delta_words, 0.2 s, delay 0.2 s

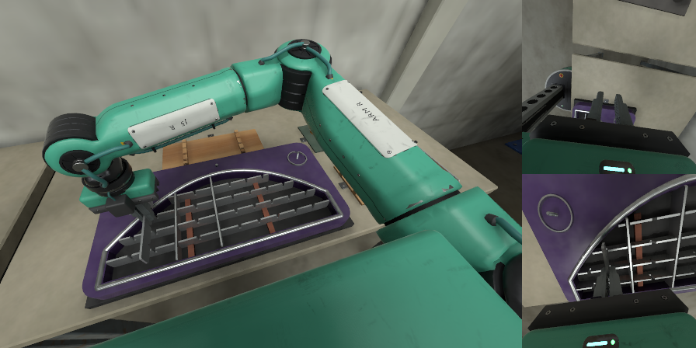R -259 396 207, 0 100 -1, 96 1 29, 3. L -563 240 128, 0 100 0, -29 0 96, 22. Base. Head -17 50. Camera 1346, 0 77 64, 100 0 0

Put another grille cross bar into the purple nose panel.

R left 1 down 9 tipaway 0 close 3 L right 0 B500500500
